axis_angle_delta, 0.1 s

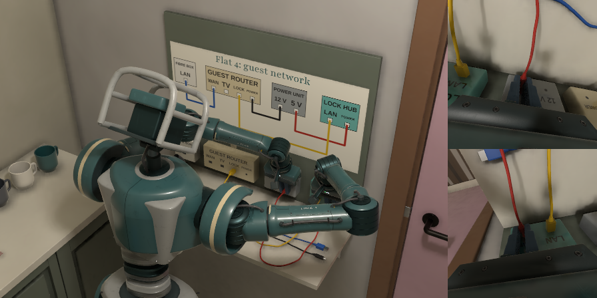R 499 -324 83, 32 -1 -95, -1 100 -1, 11. L 500 -154 83, 30 1 -95, 1 100 1, 11. Base. Camera -885 -793 1284, 70 44 -56, 52 -85 -2

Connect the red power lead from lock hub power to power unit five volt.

right position: -0.2 0.1 0.0; rotation: 0.23 0.65 0.72 0.4; gripper: 0.0
left position: -0.2 0.0 0.0; rotation: -0.91 0.39 -0.11 0.3; gripper: 0.0
base: 0.0 0.0 0.0
